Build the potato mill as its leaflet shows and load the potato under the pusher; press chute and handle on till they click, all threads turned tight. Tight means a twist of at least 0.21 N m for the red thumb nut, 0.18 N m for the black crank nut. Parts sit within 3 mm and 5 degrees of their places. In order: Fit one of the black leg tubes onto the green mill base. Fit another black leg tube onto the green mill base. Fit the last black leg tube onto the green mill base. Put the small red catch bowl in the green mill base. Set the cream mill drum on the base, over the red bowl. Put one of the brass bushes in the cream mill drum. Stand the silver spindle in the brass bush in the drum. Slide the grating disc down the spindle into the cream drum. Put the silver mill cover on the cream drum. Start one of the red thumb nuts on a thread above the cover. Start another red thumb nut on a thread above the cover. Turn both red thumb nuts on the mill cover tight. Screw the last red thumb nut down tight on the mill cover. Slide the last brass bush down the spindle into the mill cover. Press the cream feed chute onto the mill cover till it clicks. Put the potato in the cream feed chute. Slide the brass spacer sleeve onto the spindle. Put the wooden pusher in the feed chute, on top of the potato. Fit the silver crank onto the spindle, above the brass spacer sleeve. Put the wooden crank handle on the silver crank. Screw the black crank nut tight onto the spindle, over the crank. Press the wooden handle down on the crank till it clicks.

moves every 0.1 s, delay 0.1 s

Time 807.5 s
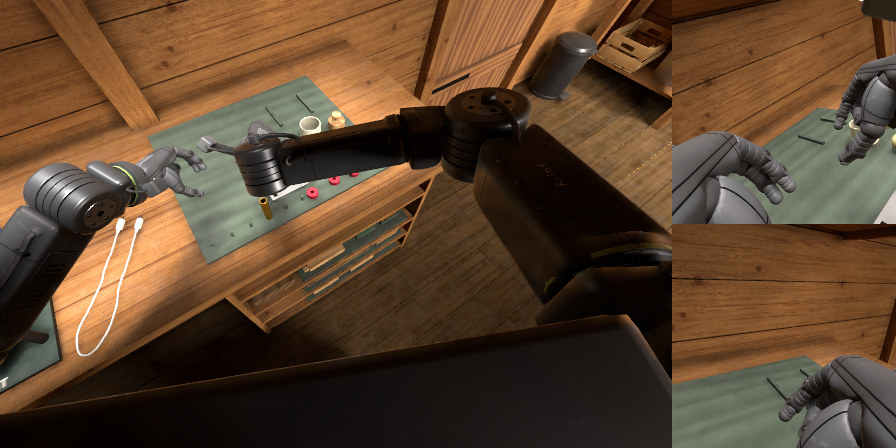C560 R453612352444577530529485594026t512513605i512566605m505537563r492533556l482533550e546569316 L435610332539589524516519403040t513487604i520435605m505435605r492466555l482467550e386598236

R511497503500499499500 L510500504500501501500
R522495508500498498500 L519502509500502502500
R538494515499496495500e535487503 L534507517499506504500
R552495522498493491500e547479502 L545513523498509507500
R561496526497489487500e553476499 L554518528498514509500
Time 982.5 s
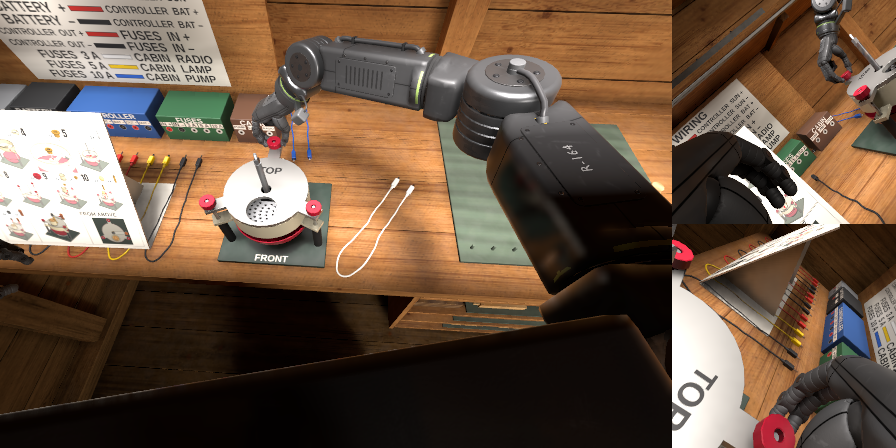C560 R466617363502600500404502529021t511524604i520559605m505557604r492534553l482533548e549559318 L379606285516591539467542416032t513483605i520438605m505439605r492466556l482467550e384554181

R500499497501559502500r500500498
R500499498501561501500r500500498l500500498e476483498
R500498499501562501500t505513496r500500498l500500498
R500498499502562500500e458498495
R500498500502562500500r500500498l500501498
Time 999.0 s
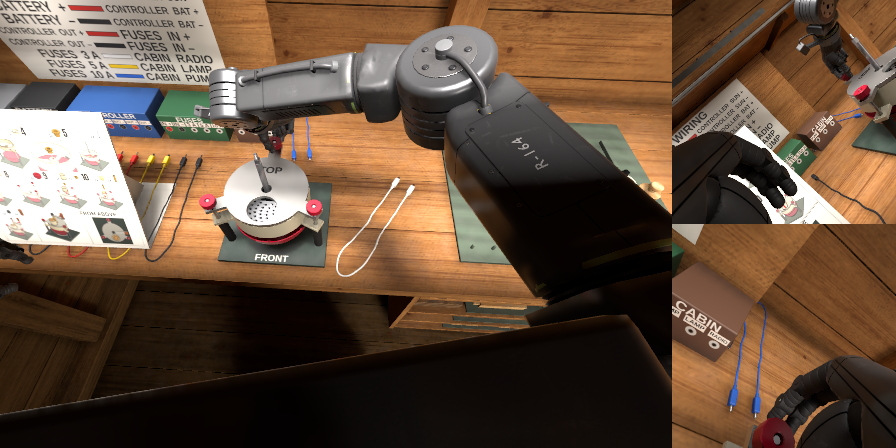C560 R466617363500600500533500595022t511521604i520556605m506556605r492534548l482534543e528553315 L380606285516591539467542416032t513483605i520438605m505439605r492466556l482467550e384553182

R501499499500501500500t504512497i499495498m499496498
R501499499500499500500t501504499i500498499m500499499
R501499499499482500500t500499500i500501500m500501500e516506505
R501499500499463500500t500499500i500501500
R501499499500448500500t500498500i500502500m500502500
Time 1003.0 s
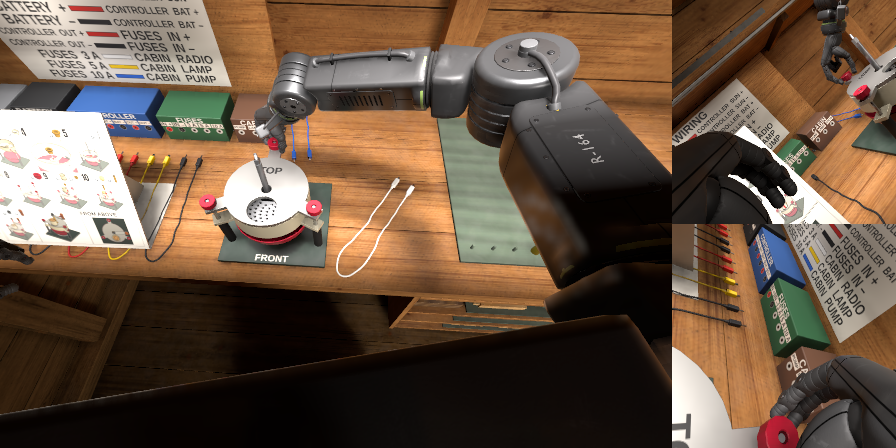C560 R466618362502600499419503558029t512519604i520561606m505561605r492534552l482533546e551558318 L379606285516591539467542416032t513483605i520438605m505439605r492466556l482467550e384553182

R501498501500440502500i500499500r500500501l500500501
R501499500500442502500t501503500i500496500m500497500r500500503l501500503
R500499498500457503500t501505500i500494500m500495500
R500499497500478502500i500499500m500495500
R501499497500509501500t500501500i500497499m500499500l500500501e510496502
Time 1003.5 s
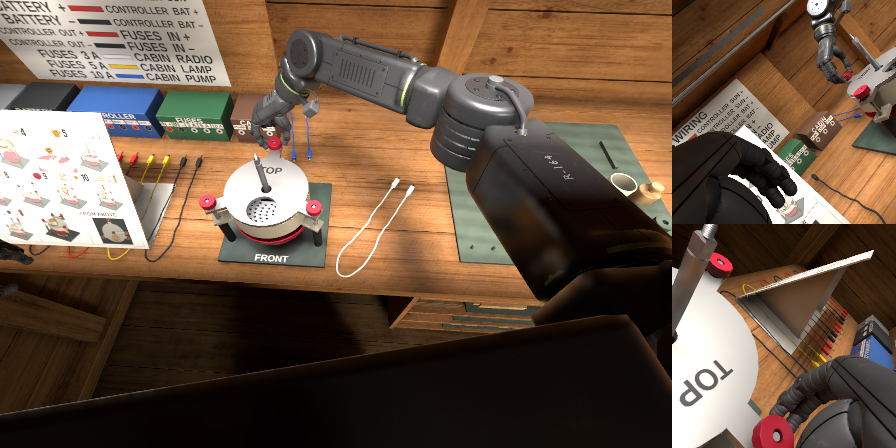C560 R466618363501600500401501487025t512521605i520559606m505557605r492534555l482533549e540566316 L380606285516591539467542416032t513483605i520438605m505439605r492466556l482467550e384553181

R502499498500534500500t501507498i500496499m500498499r500500499
R503499498500551500500t501513497i499493499m500496498r500500497l500500498
R502499498500558501500t502516495i499492498m500493497
R501499497501560501500t503514496e512463503
R500499497501560502500i499490497m500493497r500500498l501500498
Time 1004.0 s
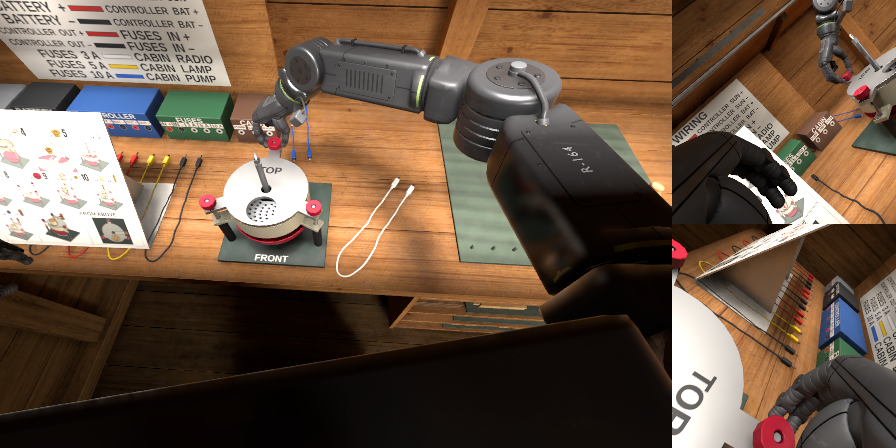C560 R466618363502600499408502540021t511523604i520558606m505557605r492534553l482533548e550557318 L379606285516591539467542416032t513483605i520438605m505439605r492466556l482467550e383553182

R500499497501560502500m500493498r500500498
R500499498502560502500r500500498l501500498e476487499
R500498499502560501500t505514496i498491498r500500498l500500498
R500498499502561500500
R500498499501561500500r500500498l500500498e450503493
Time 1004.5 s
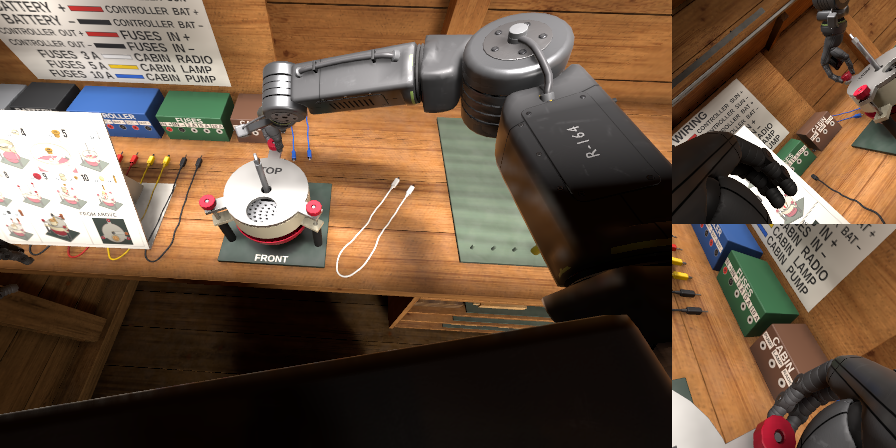C560 R466618363500600499463501593021t511523604i521557605m505556605r492533550l483533546e544551318 L379606285516591539467542416032t513483605i520438605m505439605r492466556l482467550e384553182

R500498499502558499500
R500498499502541499500e462511491
R500498499501523499500
Rt505515496r499501499l500501499
hold
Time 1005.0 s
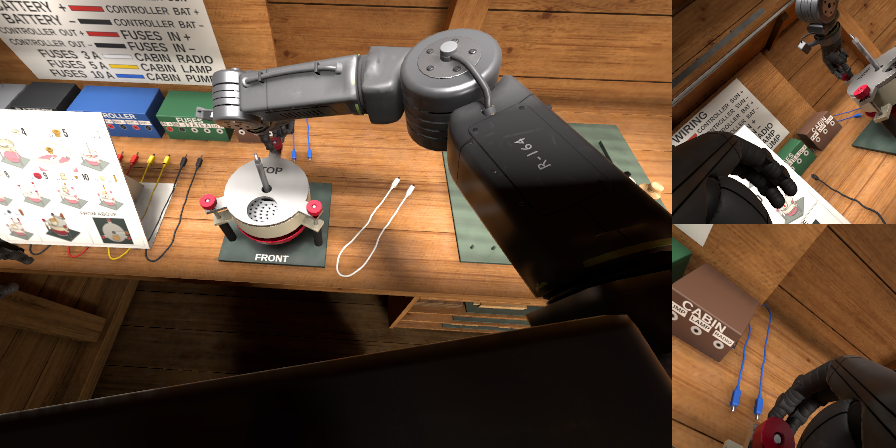C560 R467618363500600500531500595021t511522604i520557605m505556605r492533549l482533544e529554315 L380607285516591539467542416032t513483605i520438605m505439605r492466556l482467550e384553182

hold
hold
R500499499501501500500t503508498i499496499m500497499
R500500500501498500500t500499500i500499500m500499500
R500501500500479500500i500501500m500501500e520503504
R501500500500457500500t500499500i500502500m500502500 Le500503500
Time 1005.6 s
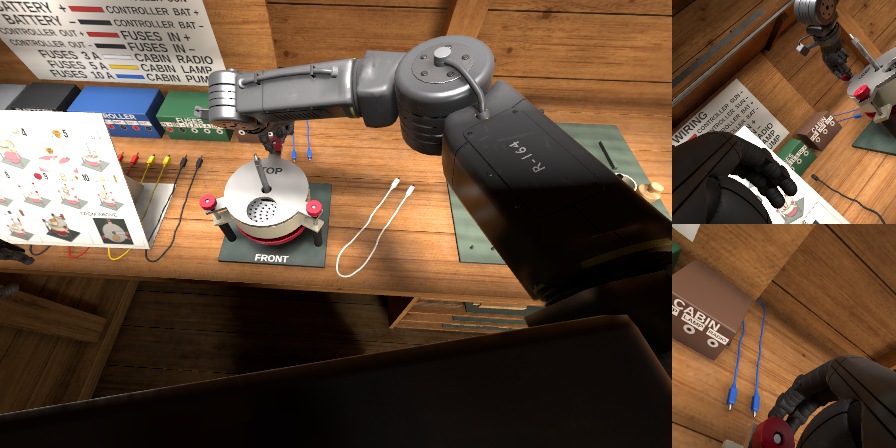C560 R466618363500600500533500594022t511522604i520557605m505556605r491534548l482534543e528555315 L380607285516591539467542416032t513483605i520438605m505439605r492466556l482467550e384553182

R501500499500440501500t501499500i500503500m500503500
R501500498500433501500t500499500e549499508
R502499498500430501500t500499500
R502498499500430501500
R502497500500433502500
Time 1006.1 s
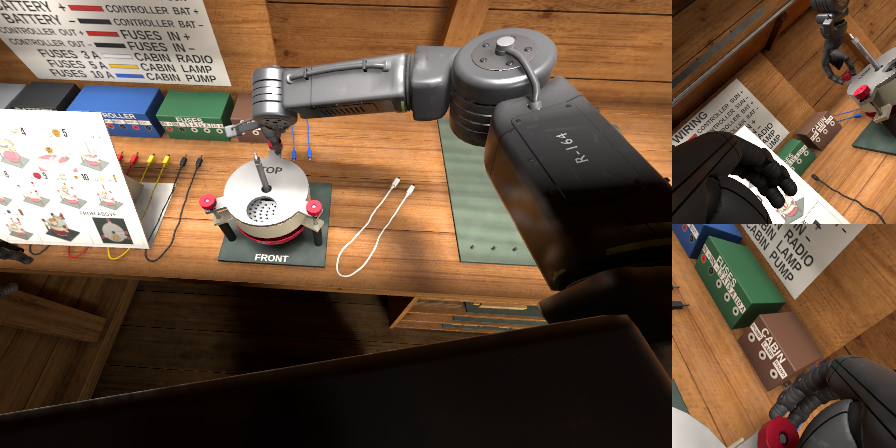C560 R466618363502600499449502586028t511519604i520560606m505559605r491534548l482534543e548555318 L380606285516591539467542416032t513483605i520438605m505439605r492466556l482467550e384554181

R501497501500437502500t501501500i500498500r500499504l500499503
R500497500501451503500t501505500i500499500r500500508l500499507
R500498500500470503500
R501499500500500502500t501502500e500497500
R502499499500528501500t501505499i499496499m500497499r500500501e502483502
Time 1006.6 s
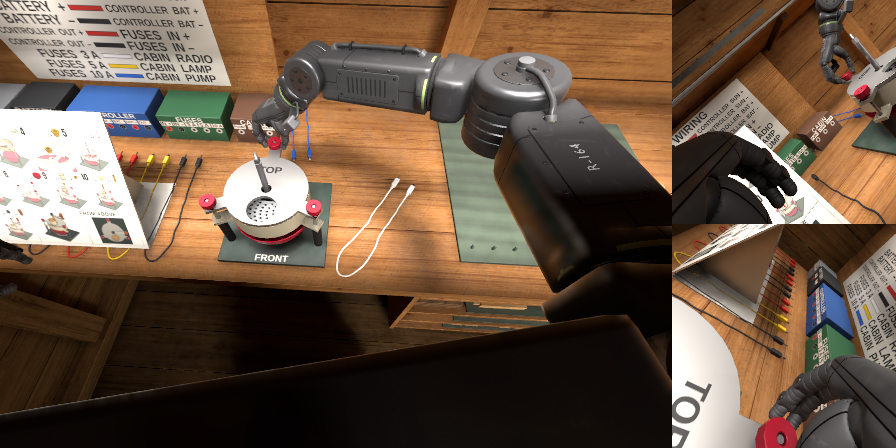C560 R466618363501600500405501531026t512521605i520560606m505559605r491534555l482533549e550561318 L379606285516591539467542416032t513483605i520438605m505439605r492466556l482467550e384554181

R501499498500549500500t501514496i499491498m500493498r500500498l501500498e499483502
R500499498501561500500t502523492i498487497m500489496
R500499499501567501500t503524491i498486496m499488495r500500497
R500498500502569501500t505524491i498486496m499487495l500500498e466497498
R500498500502570500500r500500498e453495495
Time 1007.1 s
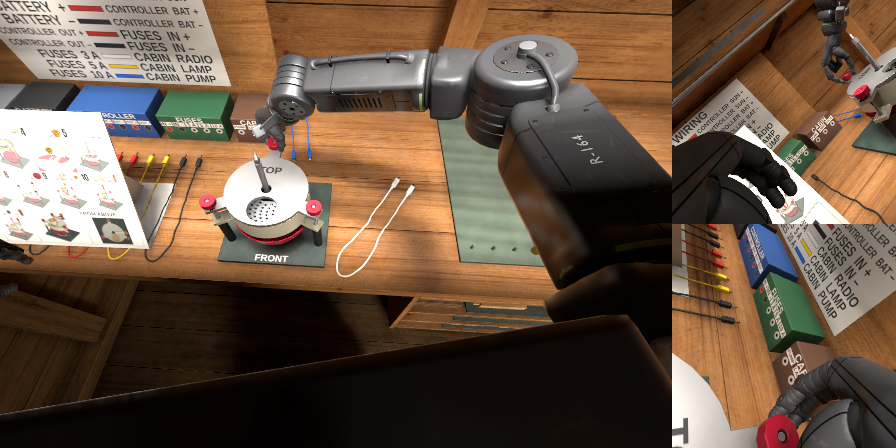C560 R466618363501600498451502587021t511524604i520558605m505557604r491534553l482533548e546556318 L379606285516591539467542416032t513483605i520438605m505439605r492466556l482467550e384554181

R500498500502571500500r500500498l500500498e442493491
R500498500502561499500t502514496i499492498m500494498r500500499l500500499
R501498499502541499500t500502499i500499500m500501500r500500501l500500501
R501499499501511499500t500500499i500502500m500502500
R502499500501477499500t501500500i500503500m500502500
